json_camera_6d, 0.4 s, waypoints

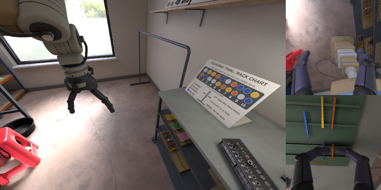R 712 433 221, 0 81 59, 30 56 -77, 13, tips 0 -15 130, 0 14 131. L -191 56 392, 0 81 59, 100 -2 3, 126, tips 0 75 146, 0 -74 147. Base. Head -2 36. Camera 1335, 0 -81 -59
{"right": {"position": [0.712, 0.433, 0.221], "rotation": [0.954, -0.176, 0.241, 0.299, 0.564, -0.770], "gripper": 0.013, "thumb": [0.000, -0.015, 0.130], "index": [0.000, 0.014, 0.131]}, "left": {"position": [-0.191, 0.056, 0.392], "rotation": [-0.032, -0.589, 0.807, 0.999, -0.020, 0.026], "gripper": 0.126, "thumb": [0.000, 0.075, 0.146], "index": [0.000, -0.074, 0.147]}, "base": [0.000, 0.000, 0.000], "head": [-0.032, 0.631]}

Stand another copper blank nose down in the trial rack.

{"right": {"position": [0.711, 0.448, 0.230], "rotation": [0.955, -0.173, 0.242, 0.298, 0.565, -0.769], "gripper": 0.013, "thumb": [0.000, -0.015, 0.130], "index": [0.000, 0.015, 0.131]}, "left": {"position": [-0.191, 0.056, 0.392], "rotation": [-0.032, -0.590, 0.807, 0.999, -0.020, 0.025], "gripper": 0.126, "thumb": [0.000, 0.075, 0.146], "index": [0.000, -0.074, 0.147]}, "base": [0.000, 0.000, 0.000], "head": [-0.032, 0.631]}
